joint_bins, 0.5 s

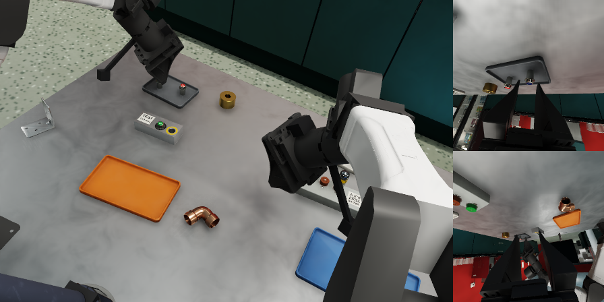R joints 10 -15 125 44 56 -51, 323 -186 110, 26 61 -75, -93 36 -3, 38. L joints 10 34 82 34 74 -26, 548 183 38, 42 -36 -83, 66 76 0, 33. Camera -124 -208 624, 65 19 -73, 38 -92 11

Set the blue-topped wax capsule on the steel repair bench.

128 128 128 128 128 128 130 127 128 133 123 126 127 91
